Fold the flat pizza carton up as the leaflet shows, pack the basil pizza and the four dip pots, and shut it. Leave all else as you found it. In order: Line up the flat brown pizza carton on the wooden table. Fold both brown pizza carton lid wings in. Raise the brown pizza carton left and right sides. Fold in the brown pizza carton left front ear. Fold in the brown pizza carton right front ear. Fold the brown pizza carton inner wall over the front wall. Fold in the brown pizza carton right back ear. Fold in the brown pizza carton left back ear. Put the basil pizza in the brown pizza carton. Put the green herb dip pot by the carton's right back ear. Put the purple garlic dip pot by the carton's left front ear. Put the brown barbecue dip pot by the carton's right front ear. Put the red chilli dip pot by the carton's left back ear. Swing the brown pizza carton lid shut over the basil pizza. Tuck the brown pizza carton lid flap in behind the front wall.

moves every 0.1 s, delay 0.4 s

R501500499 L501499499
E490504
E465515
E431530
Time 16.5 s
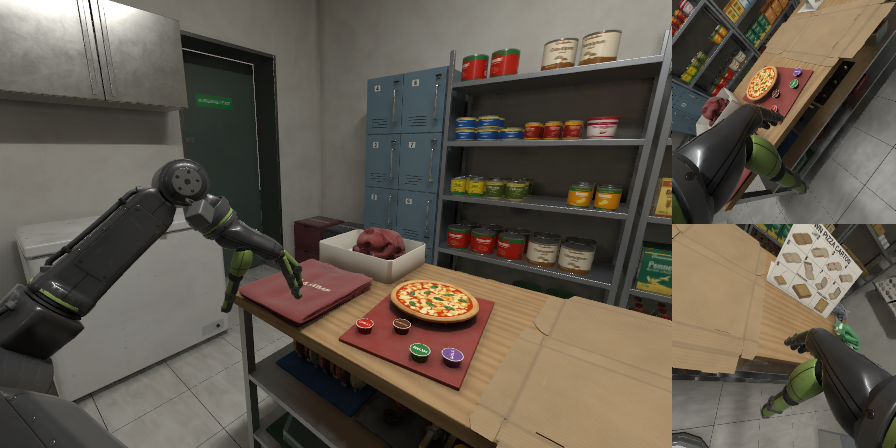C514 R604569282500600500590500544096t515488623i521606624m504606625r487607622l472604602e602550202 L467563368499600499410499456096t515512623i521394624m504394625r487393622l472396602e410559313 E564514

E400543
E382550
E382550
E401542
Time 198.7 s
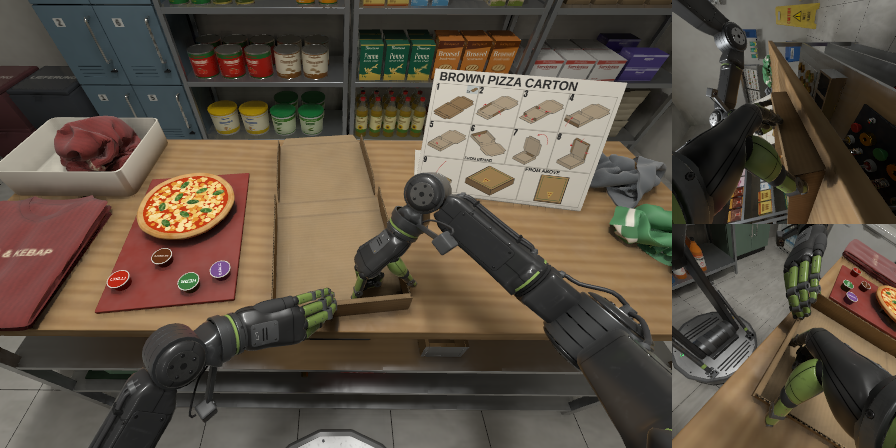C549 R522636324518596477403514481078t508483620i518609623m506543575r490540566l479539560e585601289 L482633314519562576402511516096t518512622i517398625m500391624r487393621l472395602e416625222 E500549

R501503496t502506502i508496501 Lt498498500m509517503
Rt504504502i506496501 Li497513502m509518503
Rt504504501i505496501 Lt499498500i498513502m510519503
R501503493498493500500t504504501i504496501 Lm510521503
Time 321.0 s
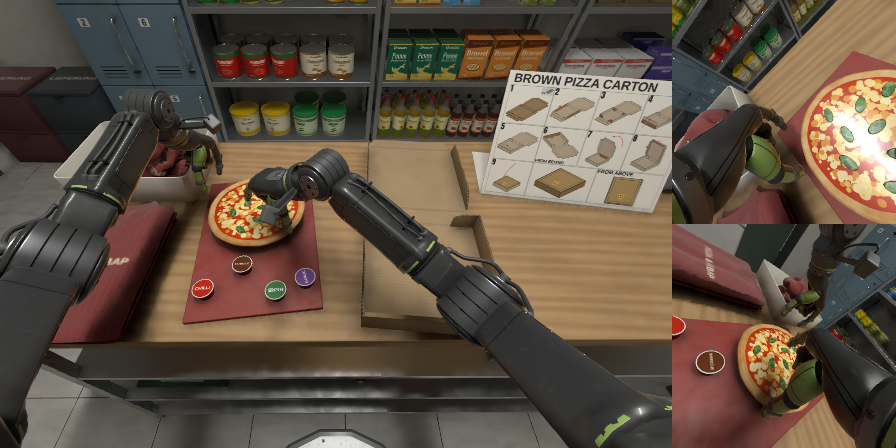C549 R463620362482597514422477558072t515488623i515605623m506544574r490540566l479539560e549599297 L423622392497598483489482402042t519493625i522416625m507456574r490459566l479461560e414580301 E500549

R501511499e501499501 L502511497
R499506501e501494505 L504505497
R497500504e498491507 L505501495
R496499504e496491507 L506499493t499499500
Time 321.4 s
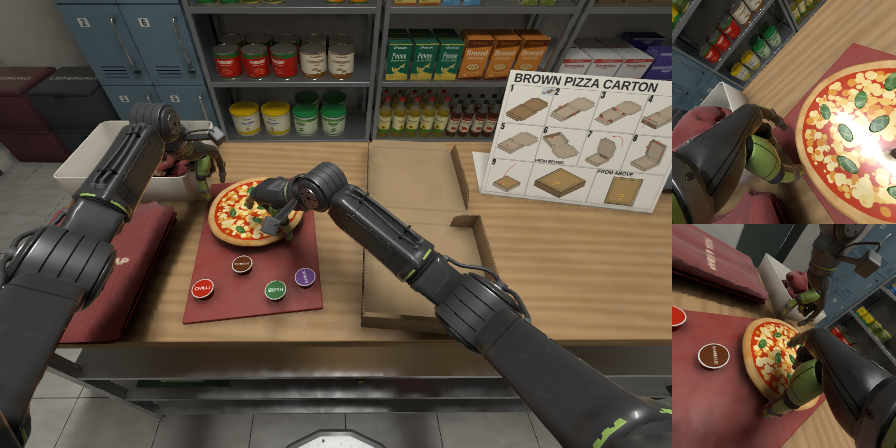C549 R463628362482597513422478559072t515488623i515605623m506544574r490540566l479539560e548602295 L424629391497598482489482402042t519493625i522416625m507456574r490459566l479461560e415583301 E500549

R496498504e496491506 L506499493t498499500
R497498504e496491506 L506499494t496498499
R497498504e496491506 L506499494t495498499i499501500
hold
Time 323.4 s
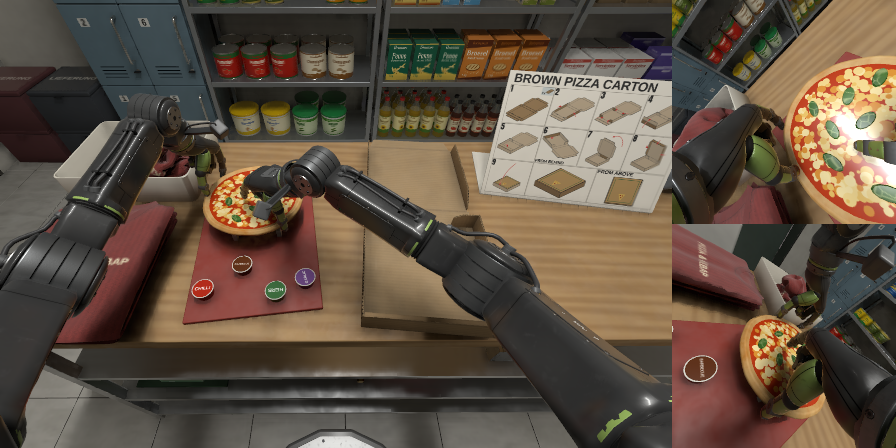C549 R460621365482598513422478559073t515487622i515605623m506544574r490540566l479539560e550591303 L427622388497598482490482402041t512491624i519413625m507456574r490459566l479461560e413583299 E500549

Lt500499501
Lt500497500
Lt501496499
Lt500499499
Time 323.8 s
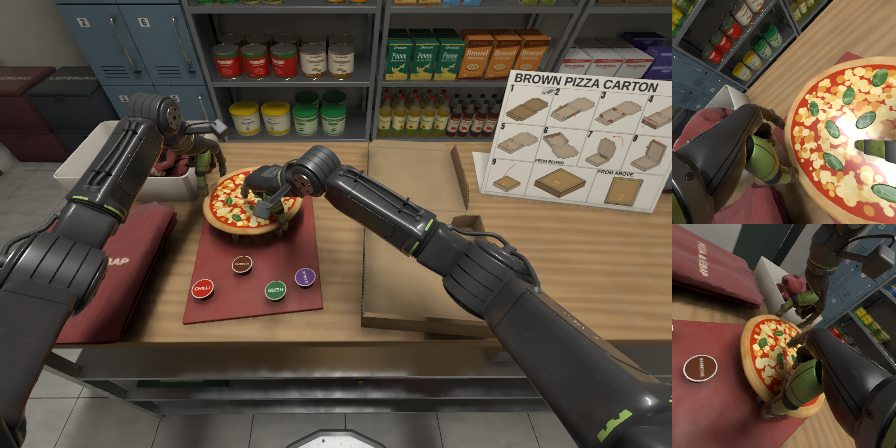C549 R460621365482598513422478559073t516487622i515605623m506544574r490540566l479539560e550591303 L426622388497598483490482402043t510493624i521414626m507456574r490459566l479461560e413583299 E500549

Lt500499499
Lt500499499
Lt500499499
hold
Lt499502500
Lt499505500
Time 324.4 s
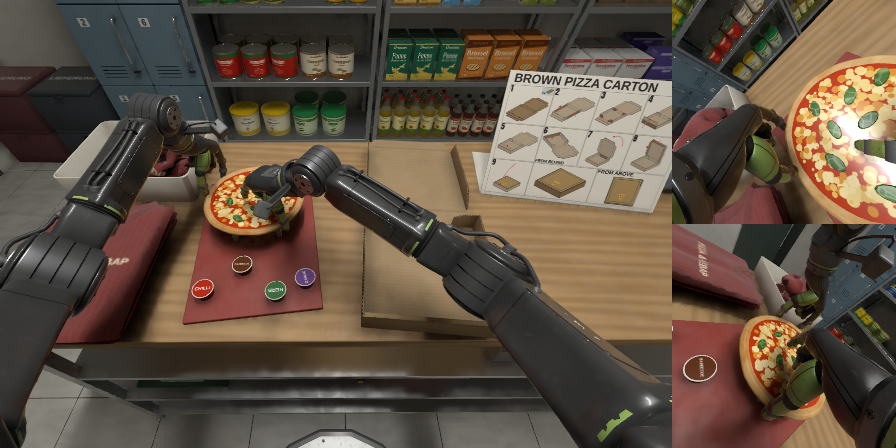C549 R460621365482598513422478559075t514485622i515605623m506544574r490540566l479539560e550591303 L426622388497598483490482402038t511489623i521415626m507456574r490459566l479461560e413583299 E500549

Lt499505501
Lt501504501
Rt499508501 Lt506500501
Lt508498501
hold
Rt497507501 Lt503497500i501508500
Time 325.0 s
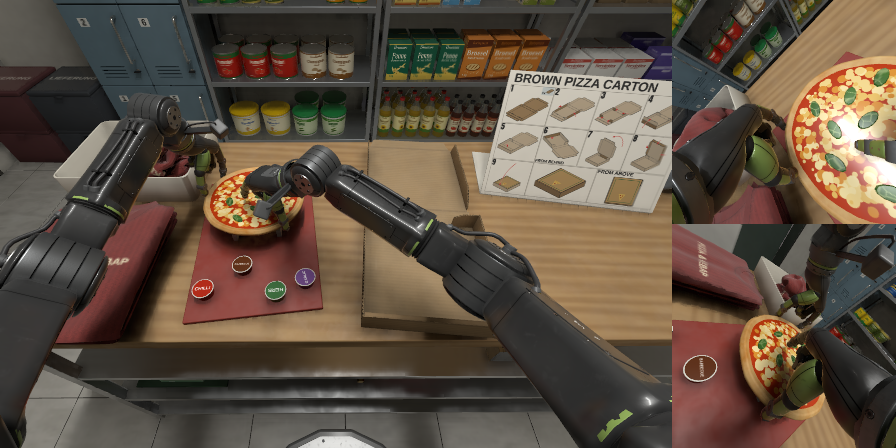C549 R460621365482598513422478559075t514485622i515605623m506544574r490540566l479539560e550591303 L426622388497598483490482402043t510494624i521415626m507456574r490459566l479461560e413583299 E500549

Rt496508502 Lt499496500
Lt497496500
Rt497508502 Lt495497499
hold
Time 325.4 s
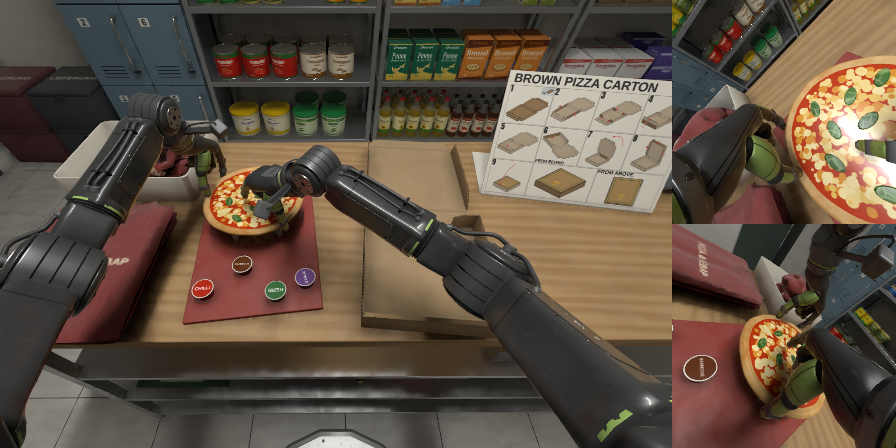C549 R460621365483598513422478559074t516486622i515605623m506544574r490540566l479539560e550591303 L426622388497598483490482402042t517493625i521415626m507456574r490459566l479461560e413583299 E500549

Lt497501499
Lt497504500
Rt499508501 Lt497505500
R508496495 L514497494t497505500
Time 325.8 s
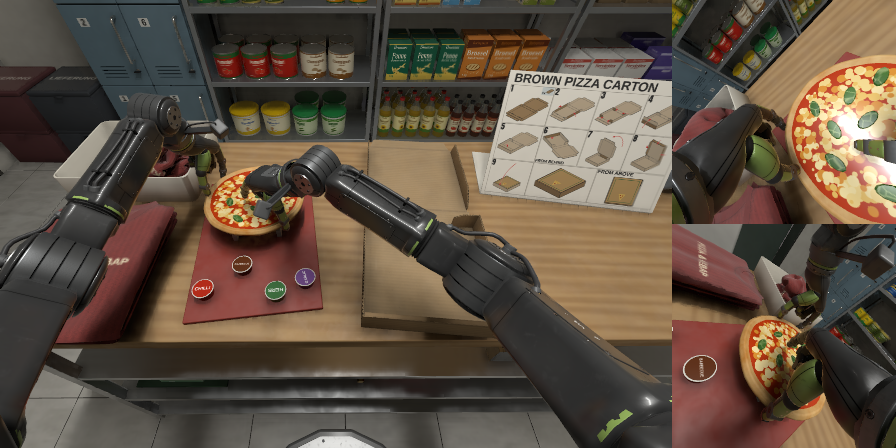C549 R460621365482598513422478559075t514485621i515605623m506544574r490540566l479539560e550591303 L426622388497598482490482402038t513489624i521415626m507456574r490459566l479461560e413583299 E500549

R524496489500501500500 L531497488500503499500
R538496484500502501500t498506501 L545498483500504500500t499501501
R543497482501502501500 L550497482500504500500t500497501
R542497482501502501500 L550498482500504499500t501493501
R541497482500502500500 L549498483500504499500t502490500
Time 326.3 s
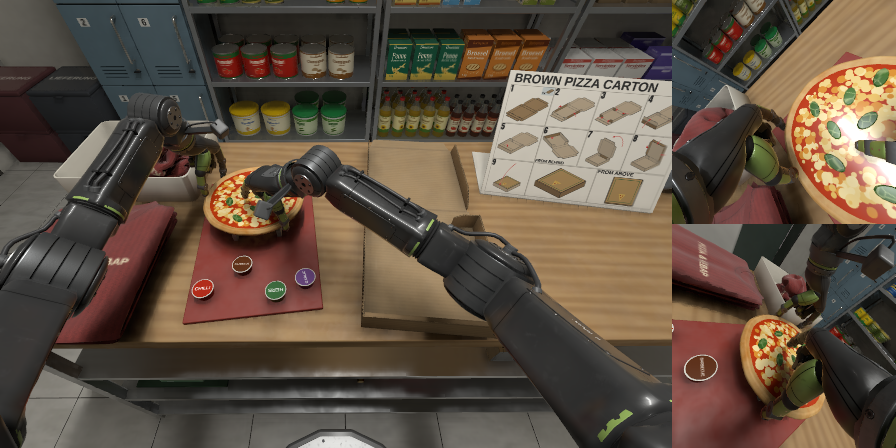C549 R463621364483598513422478559073t515487622i515605623m506544574r490540566l479539560e556592302 L429622387497598483490482402043t509494624i521415626m507456574r490459566l479461560e413584298 E500549

R540497482 L548498483499504499500
R540497483500501500500 L548497483t501497499
R541497483500502500500 L548498482500503499500t500502499
R541497483500502501500e539497481 L548498482500504499500
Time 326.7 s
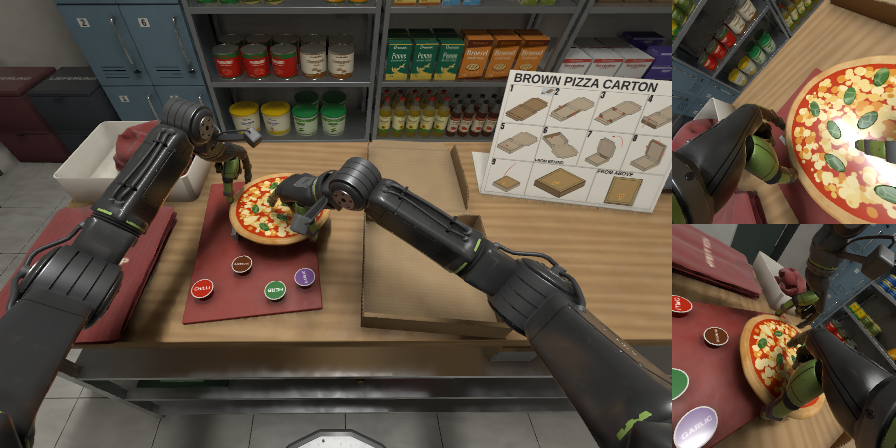C549 R480621357483597514425477562074t515486621i515605623m506544574r490540566l479539560e572597296 L447622381496598483486483402040t509491625i521415626m507456574r490459566l479461560e417590298 E500549

R542497483500502501500 L548498482500504499500t500504499
R542497483500502500500 L549498482500504499500t500505500e521502505
R541497482500502500500 L548498482500504499500t500507500
R540497483501502500500 L548497482500504499500t500508501
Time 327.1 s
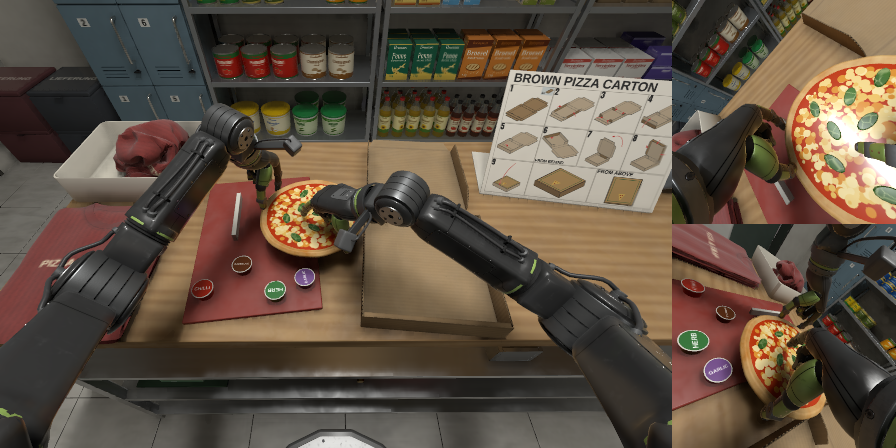C549 R498621349483598514427478564074t515486621i515605623m506544574r490540566l479539560e589598288 L466622375495598483483482403036t510487624i521415626m507456574r490459566l479461560e424593299 E500549

R539497483501502500500 L547497482500504499500t500508500
R537497484500502500500 L545498482500504499500t500507500
R535497485 L543498483t500502500
R532498486500501500500 L539499484499503499500t500494501
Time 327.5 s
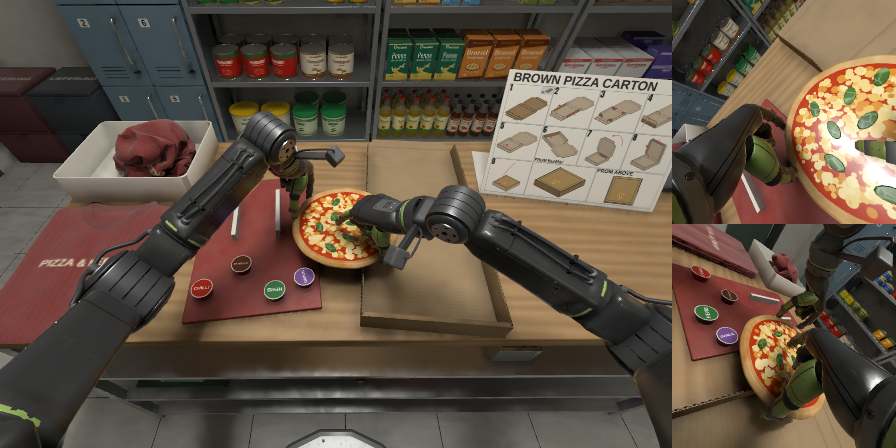C549 R516620342484598515429478567073t515486622i515605623m506544574r490540566l479539560e605595277 L484622369495598483480483404042t510493623i521415626m507456574r490459566l479461560e433594300 E500549

R531498487501502500500 L537499485499504499500t501487501
R530498487 L536498485500504499500t503487500e522496501
R529498487501501500500 L536498485t502489500e518490504
R528498488 L535499485500503499500t501494499e514485507
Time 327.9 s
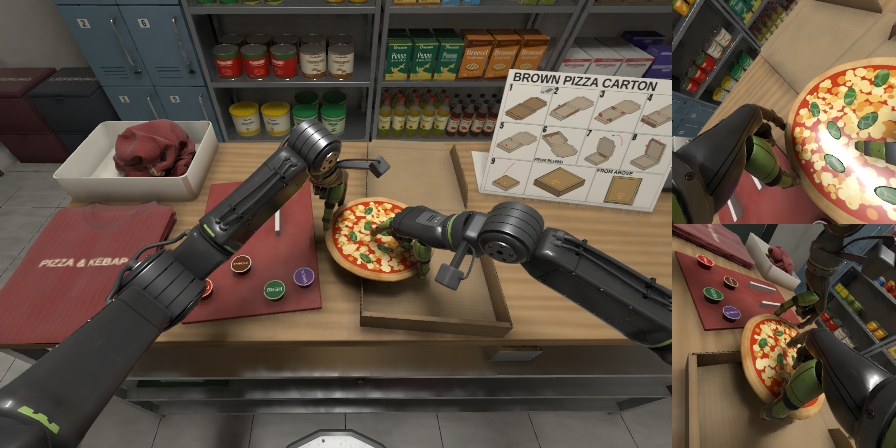C549 R532621335484598515431478569074t515486621i515605623m506544574r490540566l479539560e617588265 L501622363494598483477483404049t510500624i521415626m507456574r490459566l479461560e443594301 E500549

R523501490500501500500 L530502487500503500500t499499499e512485507
R514507494 L521507490501503501500t499504499e509488505
R506512497 L513512493501503502500t498507500e505490504
R501516499501500500500 L507516495501503502500t498508500e503493503
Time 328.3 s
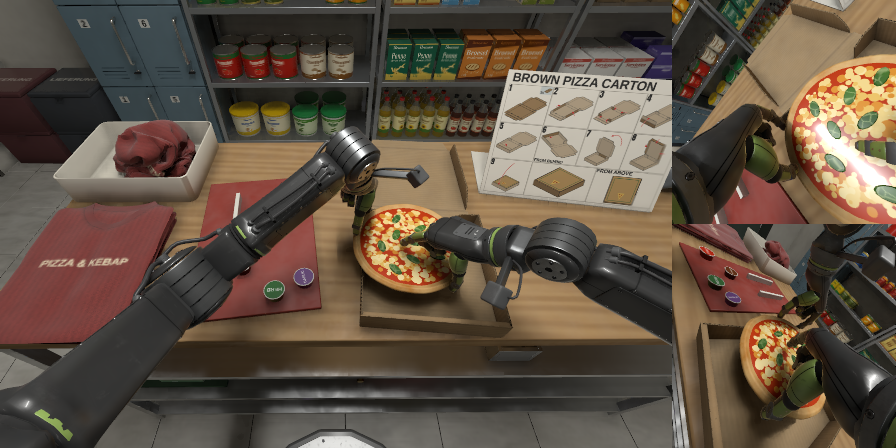C549 R545622330485598516433478571074t515486622i515605623m506544574r490540566l479539560e626578253 L515623358493598483475482405035t512486624i521415626m507456574r490459566l479461560e451591303 E500549

R498517500 L505517496502503503500t498509500e504494503
R497515500 L504515496502503504500t499510500e506493503
R497513500 L505513496502503506500t500508500e509490503
R497510501t497506501 L505510496503503506500t503503501e511492502
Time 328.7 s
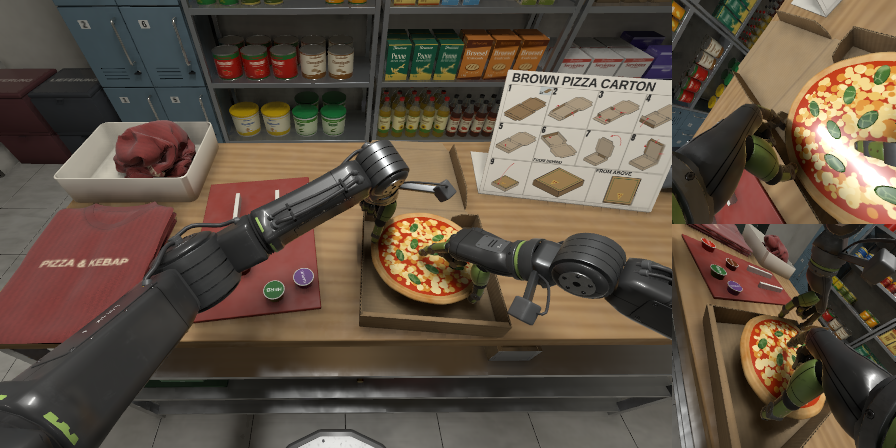C549 R551626327485598515433479571074t515486622i515605623m506544574r490540566l479539560e627575249 L522628356489598485473482405038t511490624i521415626m507456574r490459566l479461560e453586305 E500549

R497508501 L504509496503503507500t506495501e513493501
R497508501 L504509495503503507500t506487501e514494500
R497506500 L504506496502503505500t504486500e512496500
Lt503493500
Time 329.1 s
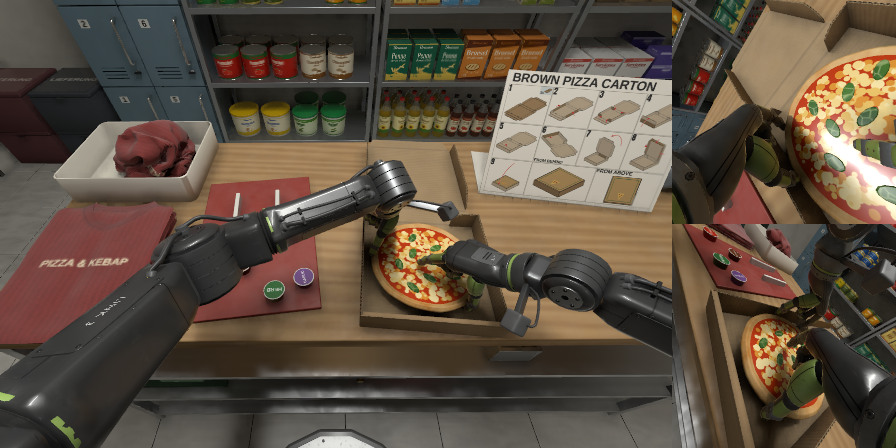C549 R551634327485598515434479572074t515486622i515605623m506544574r490540566l479539560e626578249 L522635356480597488473483405049t510500624i521415626m507456574r490459566l479461560e455583306 E500549

R497498501 Lt503501500i502505500
Rt498506501 Lt501506500
Lt498508499
Rt499506501 Lt496507499
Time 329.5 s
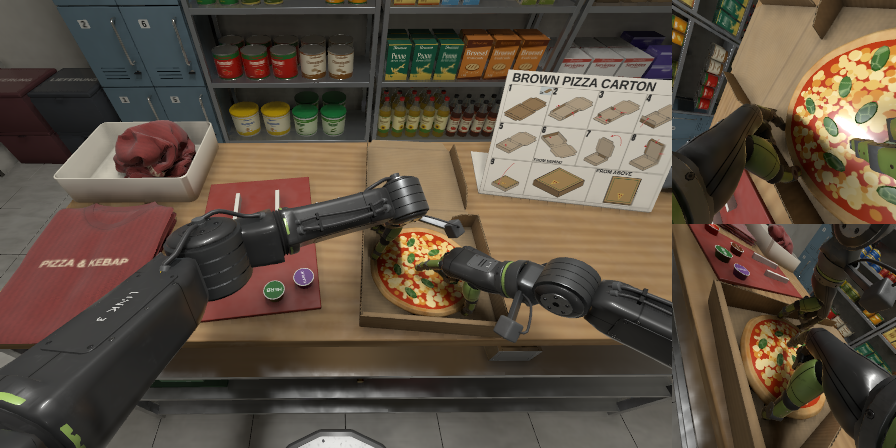C549 R551637327485598516434478572074t514486621i515605623m506544574r490540566l479539560e626580249 L522638356471595492473484405037t516488625i520416626m507456574r490459566l479461560e459581306 E500549

Lt499504500
R498498501 Lt502499500i501503500
R499498499 L501500498t504497501
R500498496 L499500500t503496500e501495502
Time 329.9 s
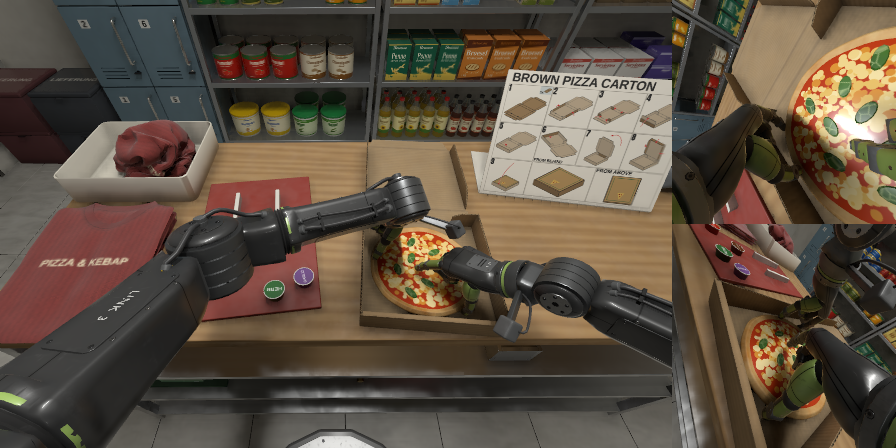C549 R551637327485598515433479572074t514486621i515605623m506544574r490540566l479539560e626580250 L522638356471595492472484405042t516494624i521416626m507456574r490459566l479461560e459581306 E500549

R501498494 L497500503e499492503
R502497493 L495499504e499492503
R501489495 L495490503499500499500e497491504
R500479497t501499501 L496479501499500498500
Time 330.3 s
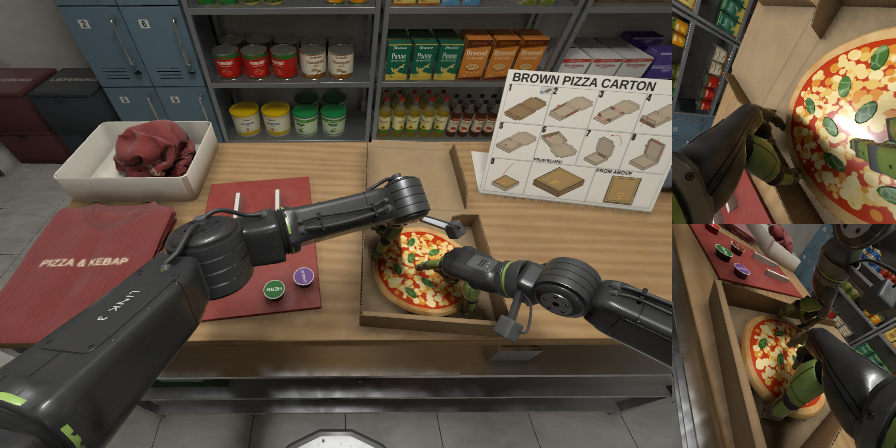C549 R552637327485598516433479572072t514487622i515605623m506544574r490540566l479539560e626579249 L523638356471595492472484405042t517494624i520417626m507456574r490459566l479461560e458581307 E500549

R499473498t501497501 L498472500499500497500
R499471499t501497500 L498470499499499497500e495484506
R498471499t501498500 L499471499499499497500e494479506
R499473499 L499473499499500497500e497481506
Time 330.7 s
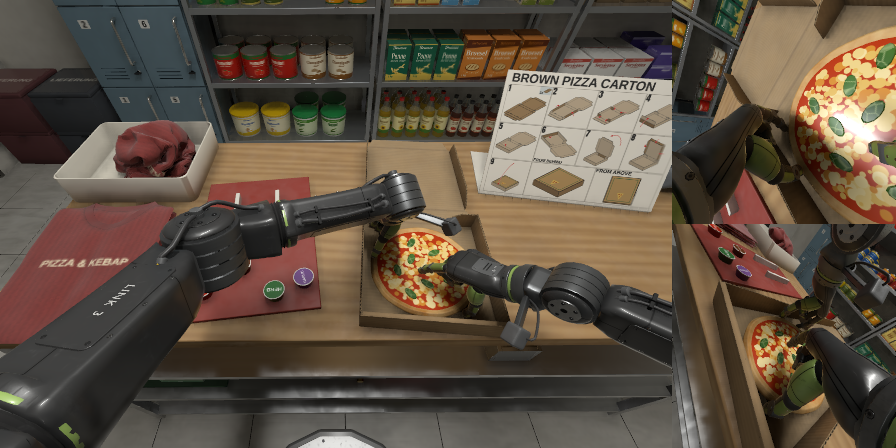C549 R553634325485598516433478571068t513492622i515605623m506544574r490540566l479539560e628575247 L521636358472596491471483406039t518492624i521419626m507456574r490459566l479461560e456577308 E500549

R499482499 L499482499
hold
L499498499
hold
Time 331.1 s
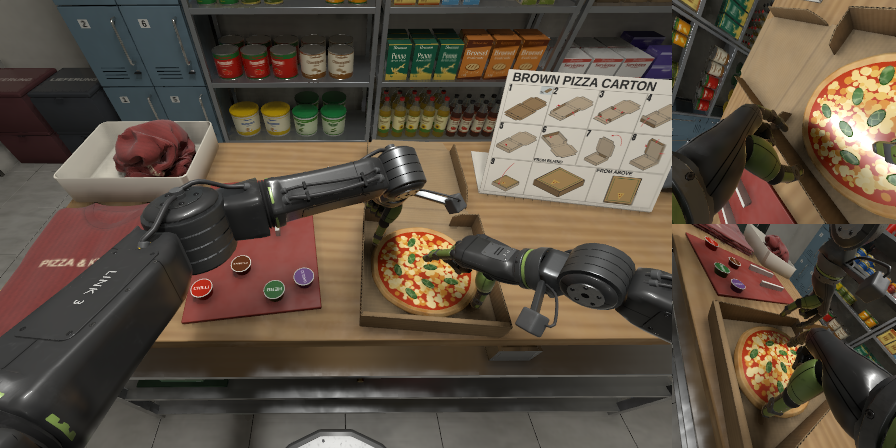C549 R553623325485597516433478571072t514488623i515605623m506544574r490540566l479539560e629570247 L521624358477597490471483406039t518492624i521419626m507456574r490459566l479461560e453570311 E500549

hold
hold
R498499499 L498499499
R497498499
L498499499
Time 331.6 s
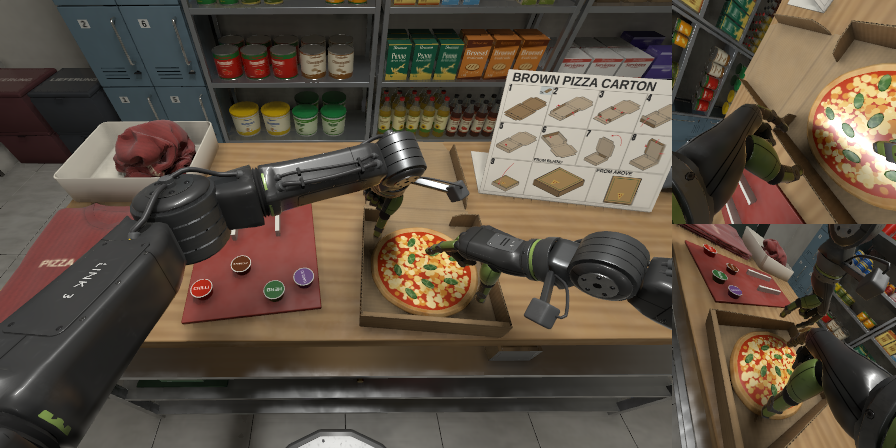C549 R553620325485598516433478571072t515488623i515605623m506544574r490540566l479539560e629570247 L521621358478597489471483406039t518492624i521419626m507456574r490459566l479461560e453569311 E500549

hold
hold
hold
hold
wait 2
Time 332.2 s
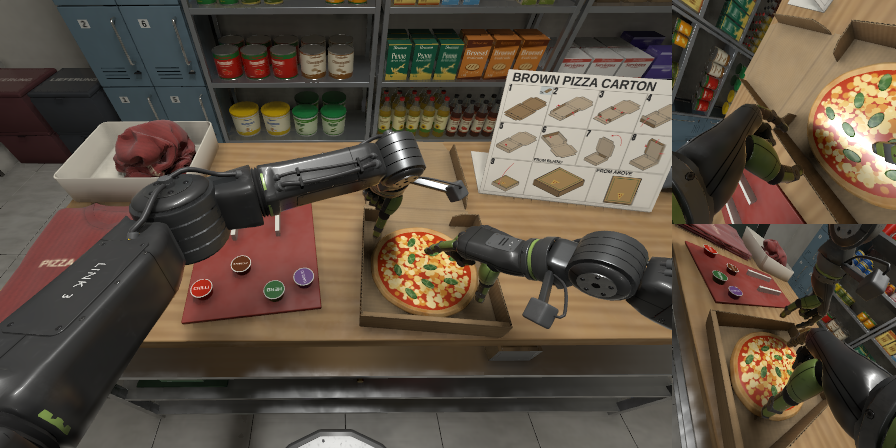C549 R552620325485598516433478571072t515488623i515605623m506544574r490540566l479539560e629570247 L521621358478597489471483406039t518492624i521419626m507456574r490459566l479461560e453569311 E500549

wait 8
R483500498501499498500t500511501i500482502 L477496494501503498500
R468501498503498495500 L455493488502507496500
R460500499503498494500t500513501i500484501 L443492487502509495500
R461500499503499493500t500512500i500496500 L443491487502509495500e434500490
R463500499504499493500t500512500i500495500 L445492486502509496500e435497484
R464500499504498494500t500504500i500495500 L446492485502509496500
R464501499503498494500t501511500i501485499m500500498r500501498l500501498 L446493486501509496500
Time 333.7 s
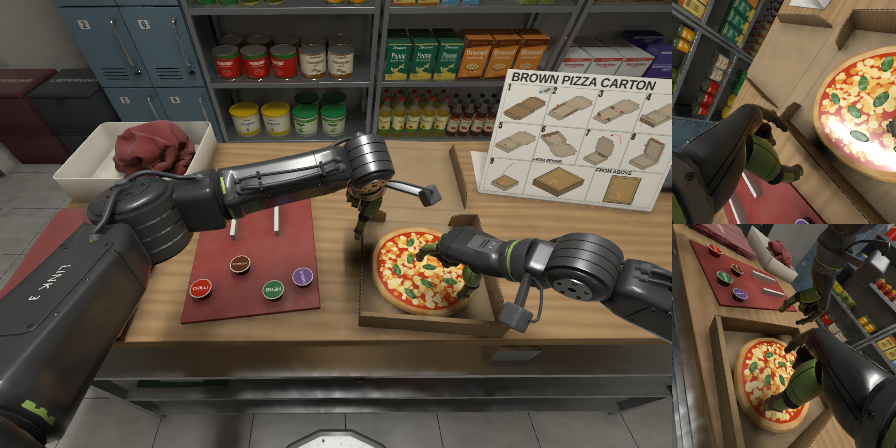C549 R542620325490598519431480569052t515499624i515587625m506544574r490540566l479539560e624580254 L506619354481598493462487408039t518492624i521419626m507456574r490459566l479461560e433570310 E500549

R463501499503498494500t500504500i500497500m500499500r501500500l501500500 L446492487501509496500
R463501499503498494500t501514499i501490499m500500498r500500498l500500499 L446492487502509495500
R463501499504498493500t500498500i500507500m500500501r500500501l500500501 L446493486502509495500
R463501498504498493500t500496500 L446493486502509496500e454488456
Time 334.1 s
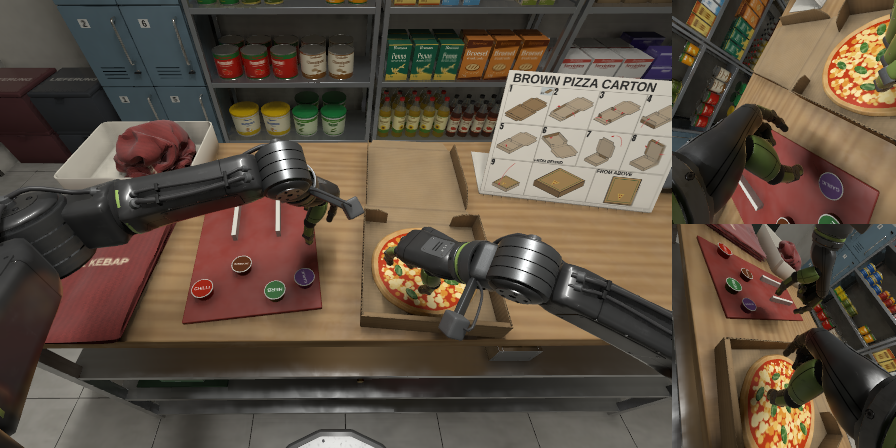C549 R527621325499597523427483567038t515509625i515580625m506544574r490540566l479539559e613594266 L484617349487599498450492414039t518492624i521419626m507456574r490459566l479461560e406570301 E500549

R464501499503498494500 L447493487502509496500
R465501499503498494500 L448492487502509496500
R465501499503498494500e460505522 L447493487501509496500
R464501499503498494500e460503520 L447492487501509496500
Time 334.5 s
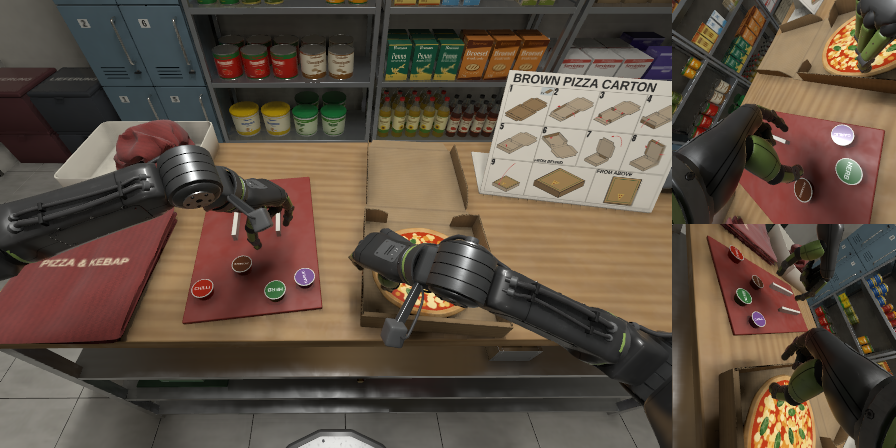C549 R512622325507596528424487564033t515514624i515580625m506544574r490540566l478539559e597603277 L462614343494600503438498421039t518492624i521419626m507456574r490459566l479461560e384567284 E500549

R465501499504498494500e460502517 L447493487502509496500
R465501499504498494500e460501515 L448493487502509496500
R465501498503499495500e459499513 L448492487502509496500
R465501499503499495500 L448492487502510496500
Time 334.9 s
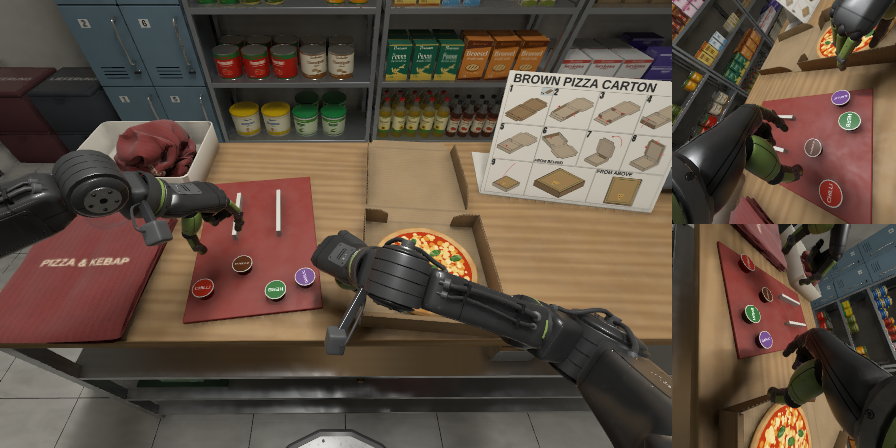C549 R497623326515594532421492561037t515511624i515582625m506544574r490540566l478539559e580606287 L439611338501600505429504430039t518492624i521419626m507456574r490459566l479461560e371561263 E500549

R465501499503498494500 L448492487502510496500
R465501499503498494500 L448493486501510495500
R468501499503498495500 L453493487502509496500
R480500499503498497500 L471495492
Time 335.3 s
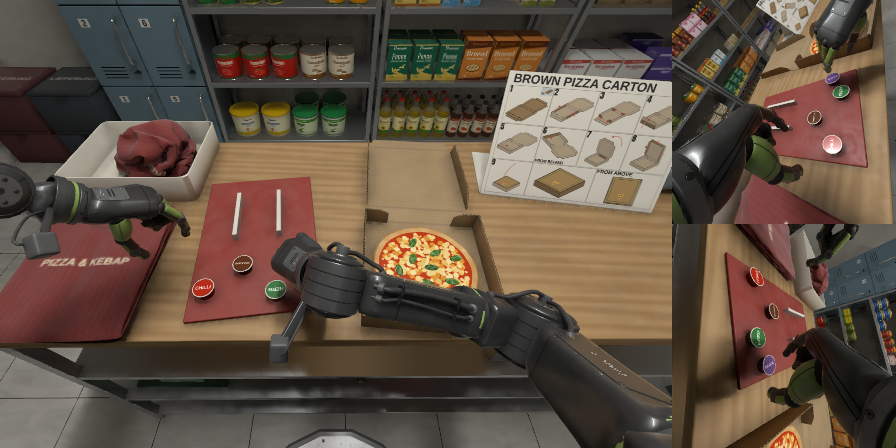C549 R482624326523590537420496560037t515511624i515582625m506544574r490540566l478539559e563605293 L417608333508599508421512440039t518492624i521419626m507456574r490459566l479461560e367556247 E500549

R494499499501499499500 L491497496500502499500
R502499499
hold
L502499500
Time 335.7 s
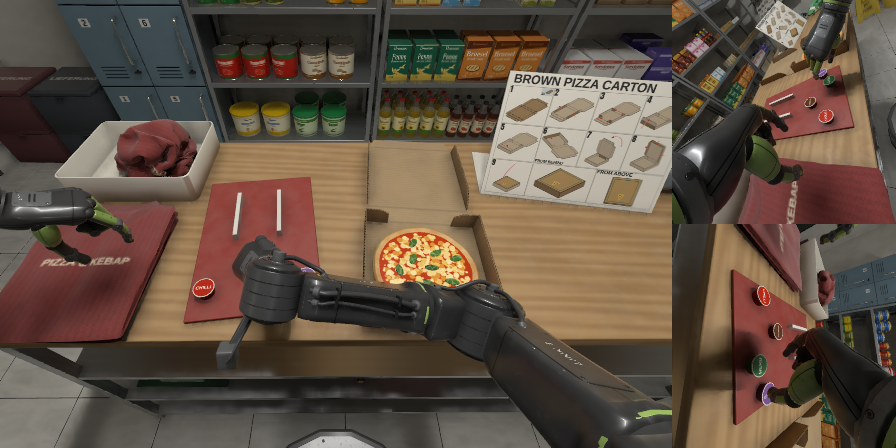C549 R470624326529587541418500557037t515511624i515582625m506544574r490540566l478539559e550603295 L398606329515598510415518450039t518492624i521419626m507456574r490459566l479461560e366554241 E500549

hold
hold
R502499499
hold
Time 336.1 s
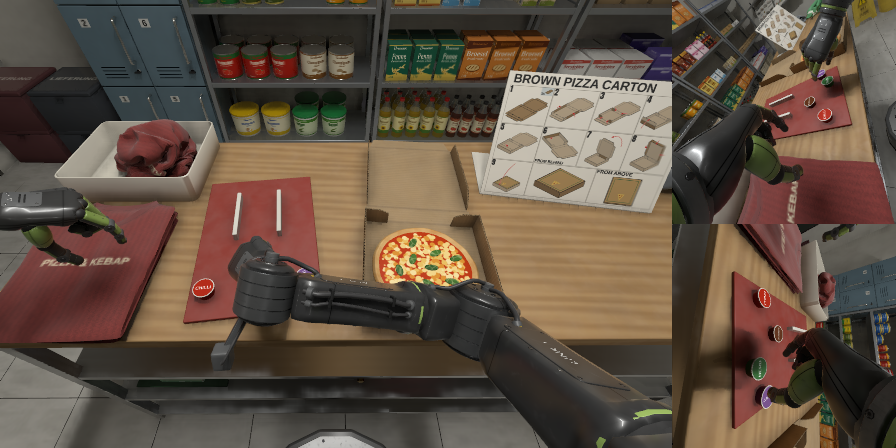C549 R469624326528587541418500557037t515511624i515582625m506544574r490540566l478539559e549603295 L398606328516598509415518451039t518492624i521419626m507456574r490459566l479461560e366554241 E500549

R502499499
hold
hold
R501511499
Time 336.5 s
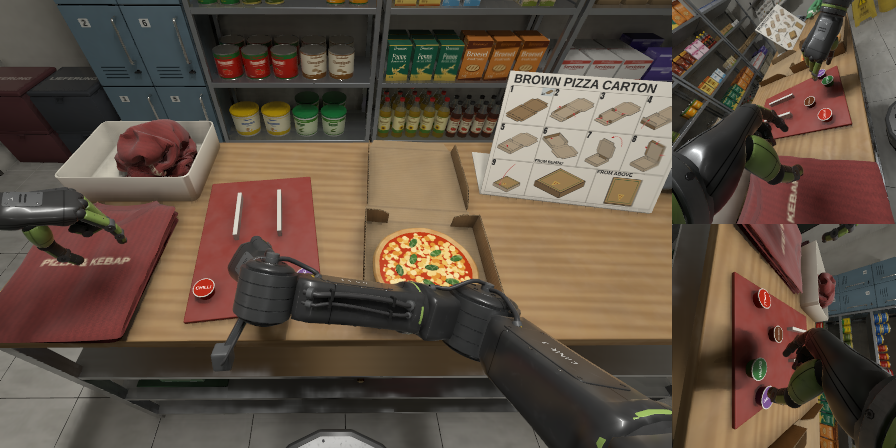C549 R470624326528587541418500557037t515511624i515582625m506544574r490540566l478539559e550603295 L398606328516598509415518450039t518492624i521419626m507456574r490459566l479461560e366554242 E500549

R501522499
R502524499
R501519499
R501516499
R501514499
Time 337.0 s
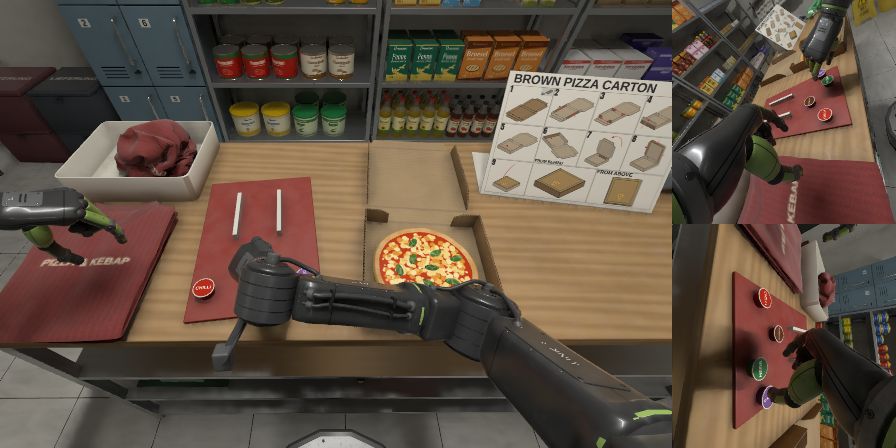C549 R470628326528587541418500557037t515511624i515582625m506544574r490540566l478539559e550605293 L398606329516598509415518450039t518492624i521419626m507456574r490459566l479461560e366554242 E500549

R501508499
hold
hold
hold
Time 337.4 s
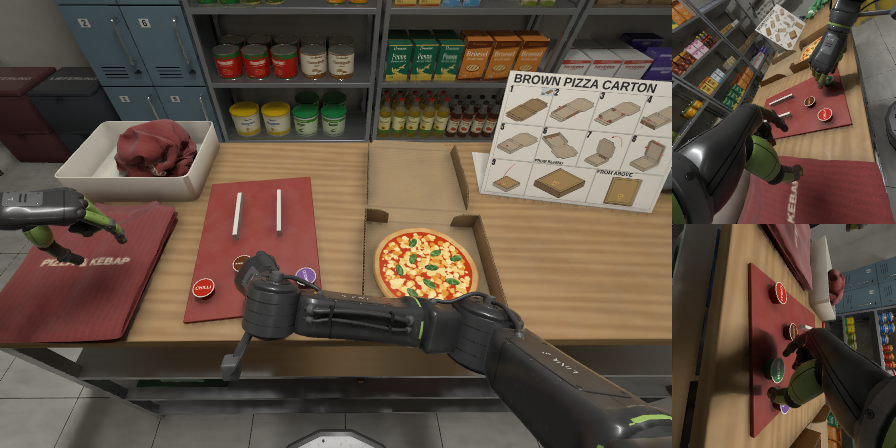C549 R470636326529587541418500557037t515511624i515582625m506544574r490540566l478539559e552608291 L398606329516598509415518450039t518492624i521419626m507456574r490459566l479461560e366554242 E500549

R501499499
hold
R502499499
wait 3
Rt500506500i500495500
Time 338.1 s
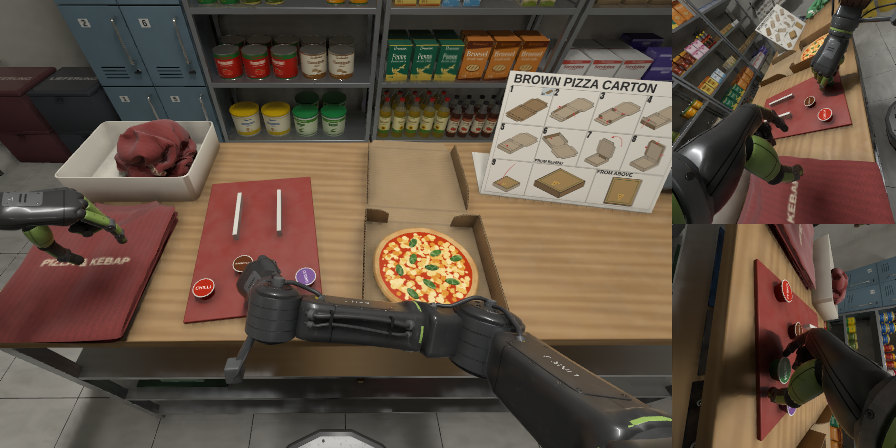C549 R470638326528587541418500557037t515511624i515582625m506544574r490540566l478539559e552608290 L398606329516598509415518450039t518492624i521419626m507456574r490459566l479461560e366554242 E500549

hold
Rt500506500i500495500
Rt500504500i500495500
Rt500503500
Rt500503500i500496500
Rt500504500i500496500
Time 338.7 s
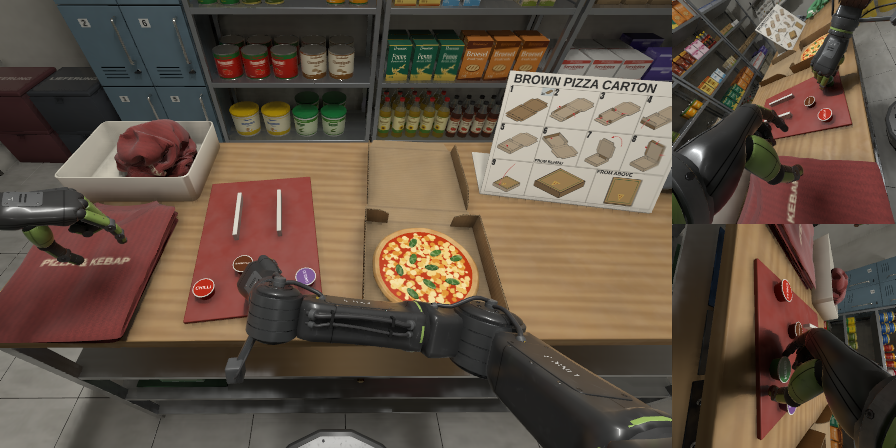C549 R470638326528587541418500557030t515516624i515578625m506544574r490540566l478539559e552608290 L398606329516598509415518450039t518492624i521419626m507456574r490459566l479461560e366554242 E500549

Rt500504500i500496500
Rt500504500i500496500
Rt500501500i500496500
Rt500503499i500497499
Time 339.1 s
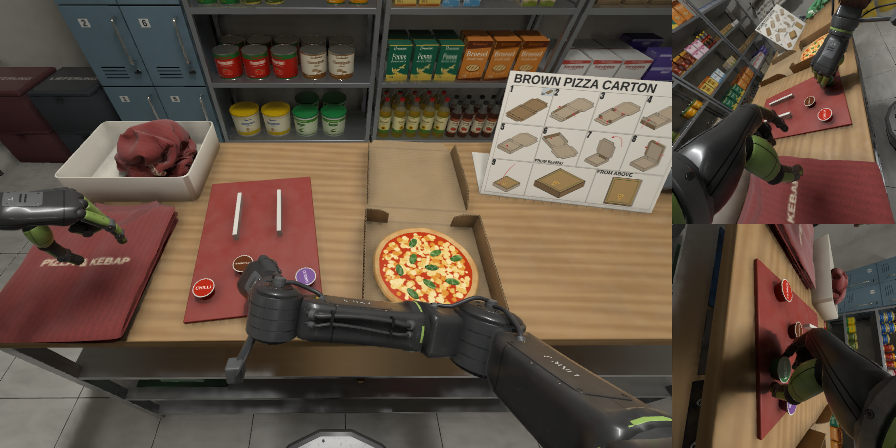C549 R470638326528587541418500557023t515520624i515573625m506544574r490540566l478539559e552608290 L398606329516598509415518450039t518492624i521419626m507456574r490459566l479461560e366554242 E500549

Rt500508498i500493498m500500498r500500498l501500498
Rt501512498i501490498m500500497r500500497
Rm500500497l501500497
Ri501490498m500500497r500500497
Rt500510498i501489498m500500497r500500497l501500498
Rm500500497l500500498
Rm500500497r500500497l500500498
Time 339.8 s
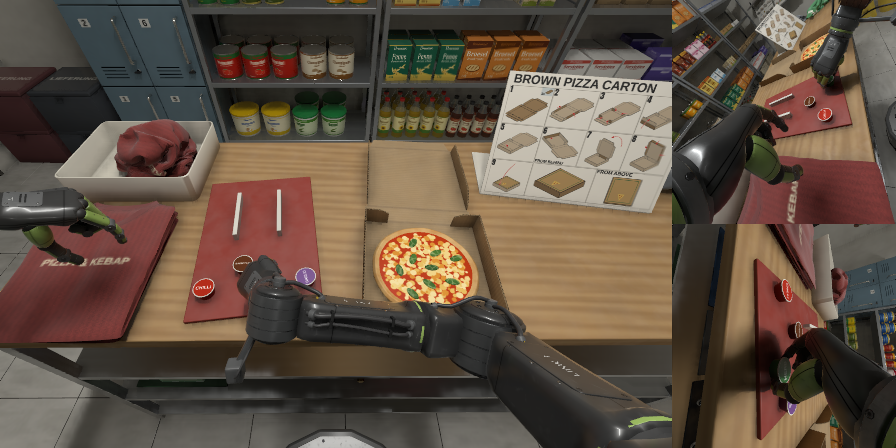C549 R470638326528587541418500557019t515524624i515570625m506544572r490540564l479539558e552608290 L398606329516598509415518450039t518492624i521419626m507456574r490459566l479461560e366554242 E500549

hold
R501489500m500500497r500501497l500501498
R501472500e495489510
R506463501m500500497r500501498l500501498e498486513
R515467504500501500500e505488511
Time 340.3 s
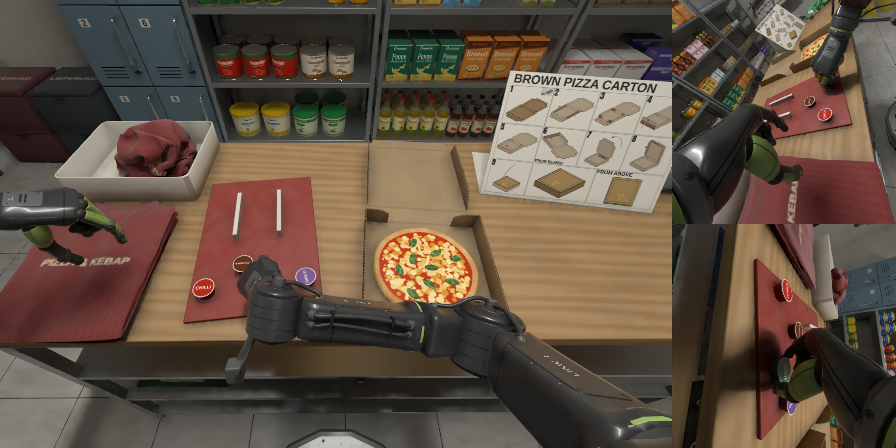C549 R470638326528587541418500557019t515524624i515570625m506544567r490540560l479540554e552608290 L398606329516598509415518450039t518492624i521419626m507456574r490459566l479461560e366554242 E500549

R527478509500502500500
R539489514500503500500m500501499r500501499l500501499
R547496517500504500500
R550498518500504499500
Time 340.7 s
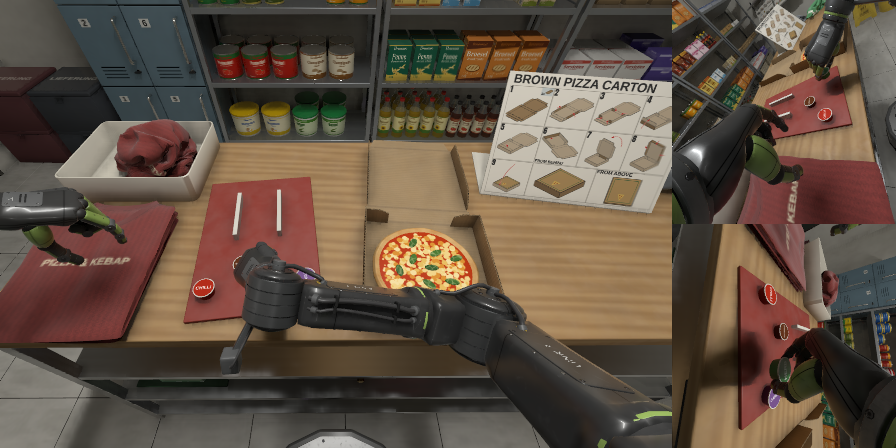C549 R473625327528587541418500557019t515524624i515570625m506544564r490541557l478541552e553604295 L398606329516598509415518450039t518492624i521419626m507456574r490459566l479461560e366554242 E500549

R550499518500504499500r499501499
R550500518500504500500
R550499518500504500500e543490491
R550499518500504500500
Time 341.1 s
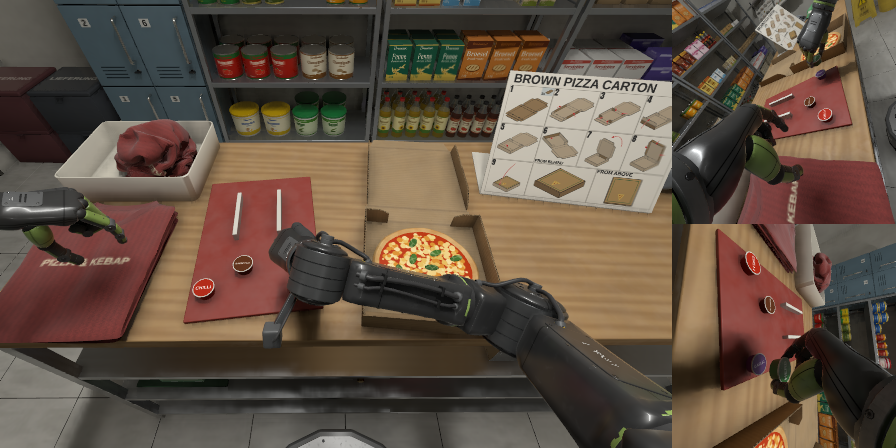C549 R491622334531587539421500561019t515524624i515570625m506545563r490542557l478542551e568602294 L398606328516598509415518450039t518492624i521419626m507456574r490459566l479461560e366554242 E500549

R551499519500504500500
R551500518500503500500
R550499518501503500500
R550499518501504500500
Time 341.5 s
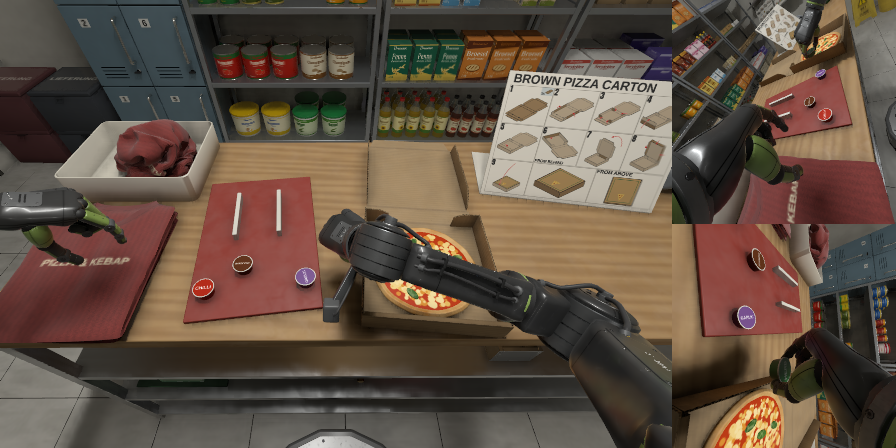C549 R512623342533587538425500566019t515524624i515570625m506545563r489543556l478542551e587599290 L398606328516598509415518450039t518492624i521419626m507456574r490459566l479461560e366554242 E500549

R550499518500504500500
R551499518500504500500
R551499519500504500500
R550499518500504500500
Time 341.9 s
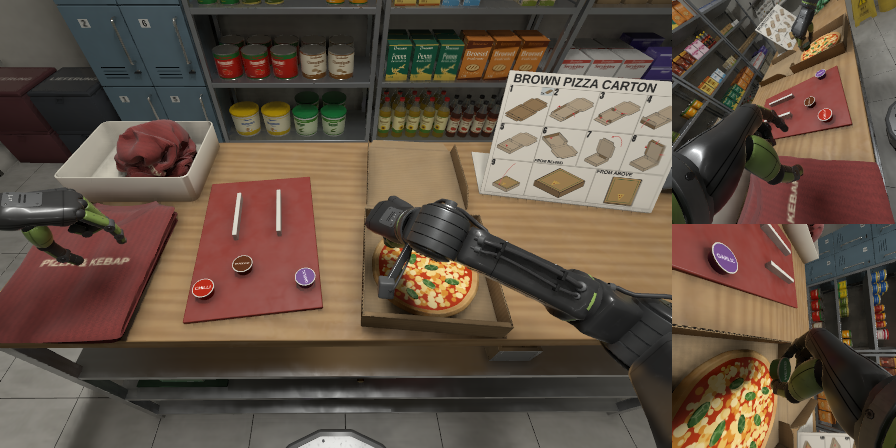C549 R533623350535586536428499570019t515524624i515570625m506545563r489543556l478542551e601594282 L398606328516598509415518450039t518492624i521419626m507456574r490459566l479461560e366554241 E500549

R549499518500503500500e519483488
R547501517501503500500
R539506514501503500500
R527513509500502500500
